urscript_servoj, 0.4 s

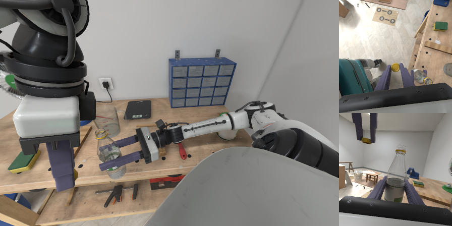R joints 19 71 -49 115 5 28 -128, 443 -127 153, 45 89 0, 89 -45 0, 57. L joints 128 -8 -96 82 -58 102 156, 352 -44 282, 11 29 -95, 94 -33 0, 30. Torso joints 407. Camera 125 -68 511, 51 -63 -59, -78 -63 0
servoj([0.3301, 1.2419, -0.8487, 2.0147, 0.0885, 0.4842, -2.2340]) # right
rq_move(142) # right
servoj([2.2409, -0.1364, -1.6703, 1.4320, -1.0119, 1.7831, 2.7297]) # left
rq_move(194) # left
set_torso([0.407])

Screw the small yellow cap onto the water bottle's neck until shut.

servoj([0.2982, 1.1480, -0.9326, 2.1813, 0.0072, 0.3232, -2.2968]) # right
rq_move(150) # right
servoj([2.2842, -0.1387, -1.7308, 1.4553, -0.9579, 1.7236, 2.7348]) # left
rq_move(255) # left
